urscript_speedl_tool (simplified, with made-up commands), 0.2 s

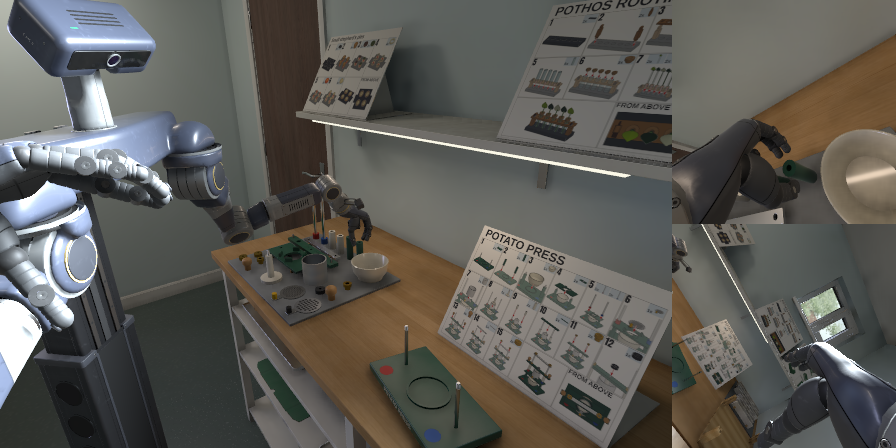R -194 136 311, 70 71 10, 49 -58 66, 96, tips 15 -12 123, 21 106 124, 4 106 125, -13 107 122, -28 104 102. L 48 571 1301, 1 100 0, -71 0 -71, 39, tips 15 -20 124, 23 -74 125, 6 -74 126, -10 -40 66, -21 -39 60. Base. Camera 675, -2 37 93, 100 6 0

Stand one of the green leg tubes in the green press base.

right: speedl(in_tool([0.000, 0.000, 0.000, 0.00, 0.00, 0.00]), a=5)
right: rq_move(0)
right: set_thumb([0.000, 0.000, 0.000])
right: set_index([0.000, 0.000, 0.000])
right: set_middle([0.000, 0.000, 0.000])
right: set_ring([0.000, 0.000, 0.000])
right: set_little([0.000, 0.000, 0.000])
left: speedl(in_tool([0.001, 0.000, 0.069, 0.00, 0.00, 0.00]), a=5)
left: rq_move(150)
left: set_thumb([0.000, 0.000, 0.000])
left: set_index([0.000, 0.000, 0.000])
left: set_middle([0.000, 0.000, 0.000])
left: set_ring([0.000, 0.000, 0.000])
left: set_little([0.000, 0.000, 0.000])
set_base([0.000, 0.000, 0.00])
